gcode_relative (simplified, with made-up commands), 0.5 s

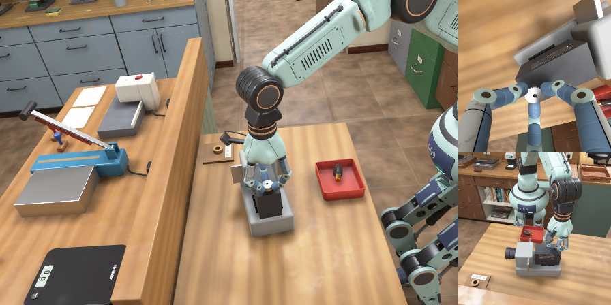R 569 214 956, 1 0 -100, -81 -58 -1, 20, tips 0 -18 146, 16 9 145, -16 9 145. Base. Camera 603 901 1594, 5 -79 -61, -99 4 -13

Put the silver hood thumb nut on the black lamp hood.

G91 G1 X0.0 Y0.5 Z0.3 A-0.4 B0.4 C36.0 S29.1
M100 (thumb) 0.0 -10.8 3.1
M100 (index) 13.5 7.2 5.3
M100 (middle) -12.4 6.2 4.1
